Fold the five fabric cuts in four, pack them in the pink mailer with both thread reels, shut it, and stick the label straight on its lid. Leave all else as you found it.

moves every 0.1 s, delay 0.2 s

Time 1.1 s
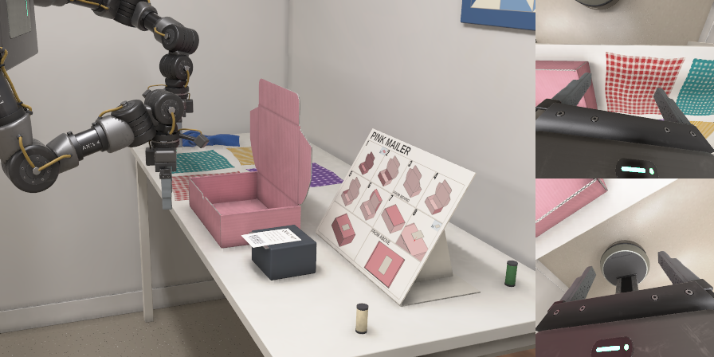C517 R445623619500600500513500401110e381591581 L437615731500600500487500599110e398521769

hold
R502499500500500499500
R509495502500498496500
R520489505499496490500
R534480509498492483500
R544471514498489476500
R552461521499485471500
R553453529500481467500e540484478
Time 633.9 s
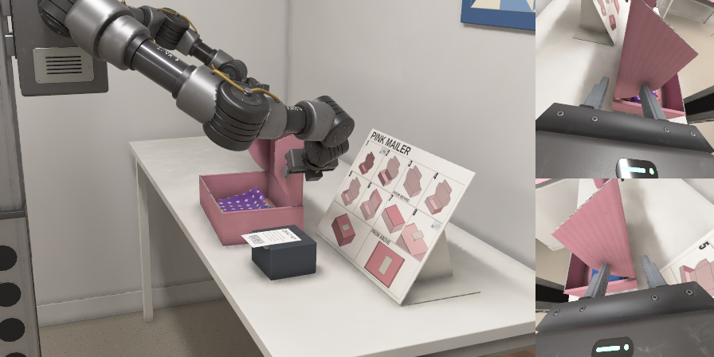C517 R522613643478553582596500526055e488559551 L501613720523552418404500473055e427537770

R498500507 L502500493
R499500507 L503500493
R500500507 L503499494
R500500506 L503500494
R500500506 L503500494
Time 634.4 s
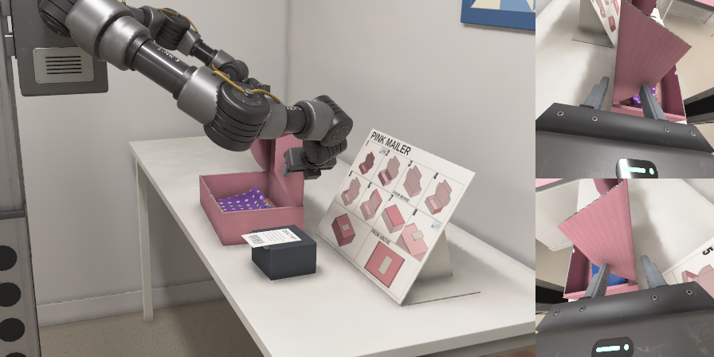C517 R521613646478553582596500526055e489559552 L502613717523552418404500473055e428537769

R500500506 L504500494
R501500506 L505500495
R501500506 L505500495
R501500507 L504500495
R501500506 L504500496
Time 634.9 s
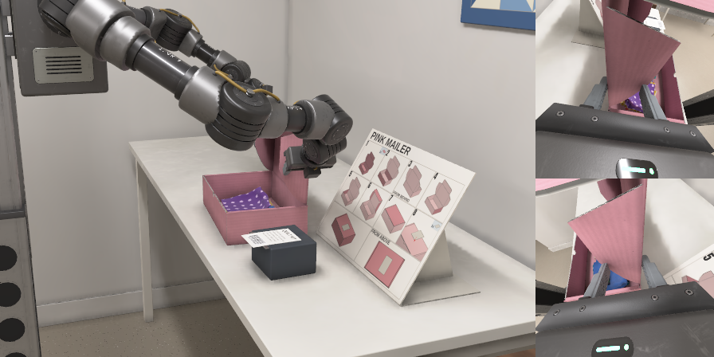C517 R521613649478553582596500526055e489559555 L504613714523552418404500474055e430537768

R502500505 L504500497
R502500504 L503500497
R501500503
L501501498
hold
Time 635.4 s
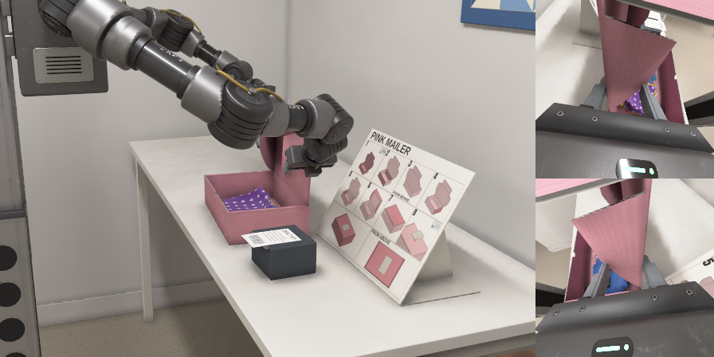C517 R522613651478553582596500526055e490559557 L505613713523552418404500473055e431538766

hold
L500500500
hold
R500500501500500500497 L500500500500500500497
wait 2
R499500501 L499500498500500500497
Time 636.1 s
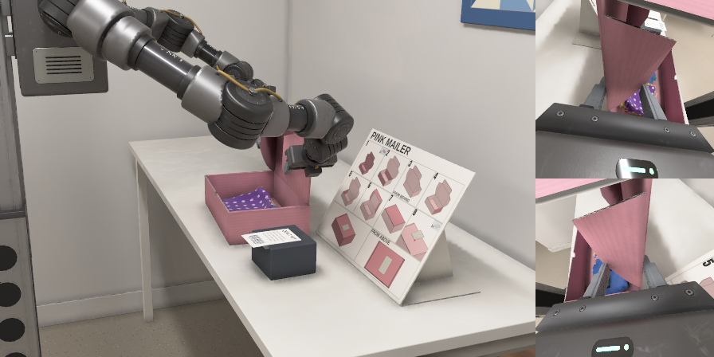C517 R522613651478553582596500526052e490559557 L505613712522552418404500474052e431538766

R498500502500500500497 L498500497
R498500502 L498500496501499500497
R498500502500499500497 L498500496
R498500502 L498500496500499500497
R498500503500499500497 L498500496
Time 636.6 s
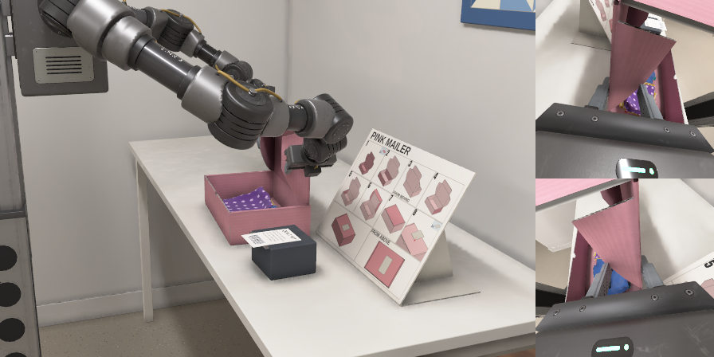C517 R521613652477553581596500527046e490559557 L504613711523553419404500473044e431537767

R498500503 L497500496500499500497
R498500502500499500497 L497500496
R498500502 L497500496500499501497
R498500502500499500497 L498500496
L498500497500499500497
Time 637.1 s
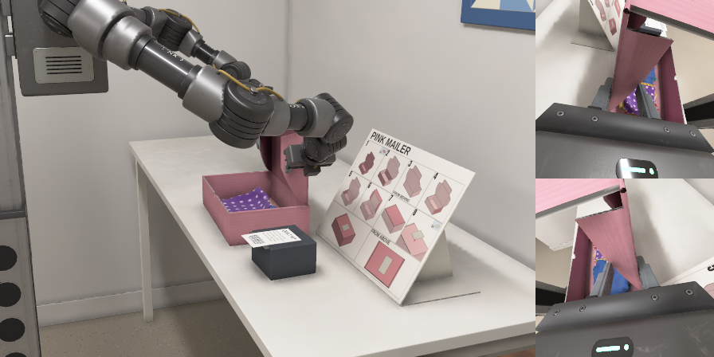C517 R521613653476553581596500529041e490559558 L503613710524553419404500471038e430537768

R499501501500500500497
R499501501 L499500499500500500497
R499501501500500500497 L500500499
L500500499500500500497
R499501500500500500497
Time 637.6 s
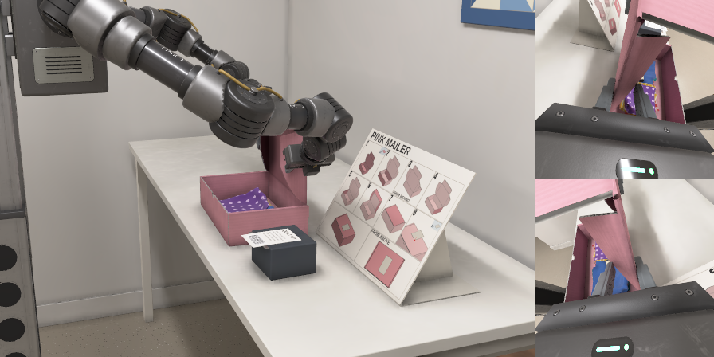C517 R520613653475553581596500529033e491559559 L503613709525553419404500471031e429537768

L500500499500500500497
R499500500500500501497
L500500499500500500497
R500500500500500500497
L500500500499500500497
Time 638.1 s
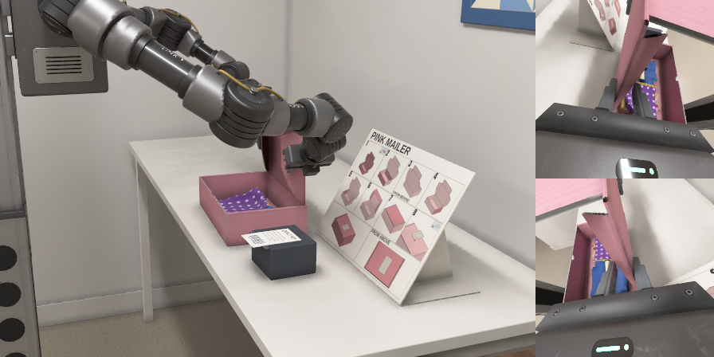C517 R520613653475553581596500529028e491559559 L503613709525554419404500471026e429537769

R500500500500501500497
L500500500500500500497
R500500500500500500497
L500500499500500501497
R500500500500500500497
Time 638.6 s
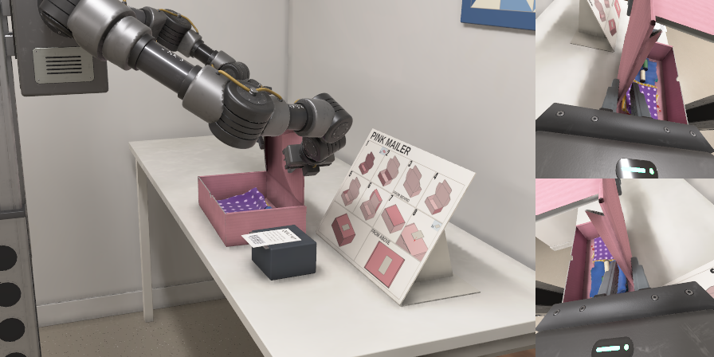C517 R520613653475553581596500529020e490559558 L503613709525553419404500471018e429537768

L500500500500500500497
R500500500500500500497
L499500500500500500497
R499500500500500500497
hold
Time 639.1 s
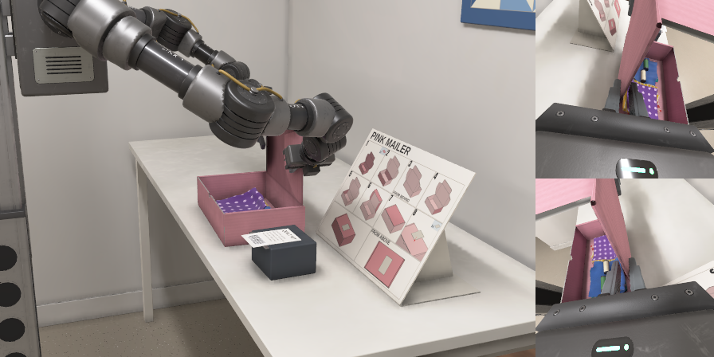C517 R520613653475553581596500529013e491559559 L503613709525553419404500471013e429537768

R500500500500500500497 L500500500
hold
hold
hold
R499500500
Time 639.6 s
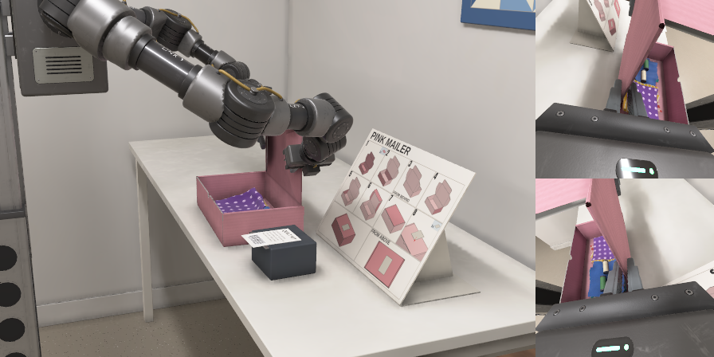C517 R520613653475553581596500530010e491559559 L503613709524553419404500471013e429537768

R499500500500501499500 L499500499501500499500
R498500499501501498500 L498500499501500497500
R497500499501500496500 L497500499501500496500
R496500499502500495500 L496500499501500495500
R495501499502500494500 L495501498502500495500
R495501499502500494500 L495501498502500494500
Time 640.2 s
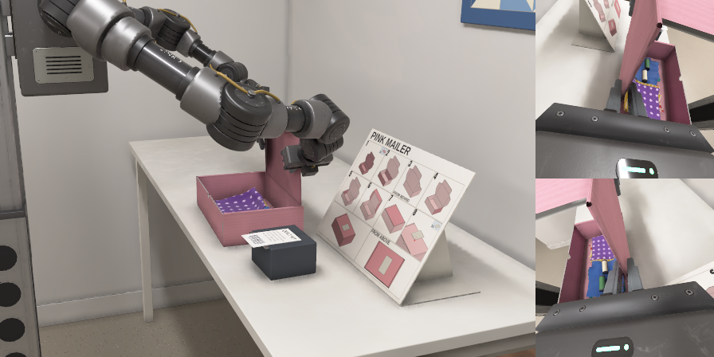C517 R519613653478553582596495529010e489561556 L502613709527553420404505471013e427537770

R495501499502500493500 L495501498502500493500
R495501499502500493500 L495501498502500493500
R495502498502500493500 L495501498502500494500
R495502498502500494500 L495502498502500494500
R495502498502500493500 L495502498502500493500
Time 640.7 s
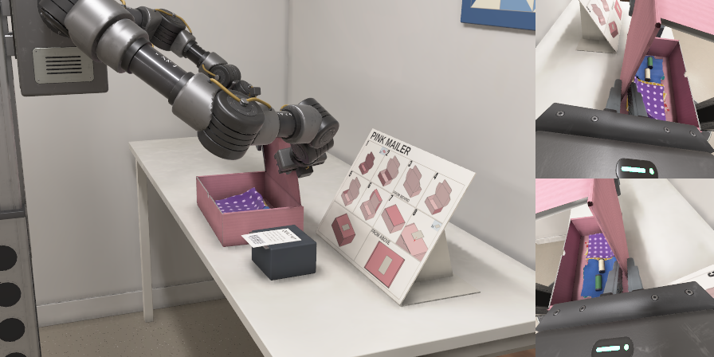C517 R517614652484552584594482529011e485563550 L499614708534553422406518472013e423538773

R495502499502500493500 L495502498502500493500
R495502499502500493500 L495502499502500493500
R495502499502500493500 L495502499502500493500e494500504
R494502499503500493500 L495502499502500493500
R495502499503501493500 L495502499502499494500
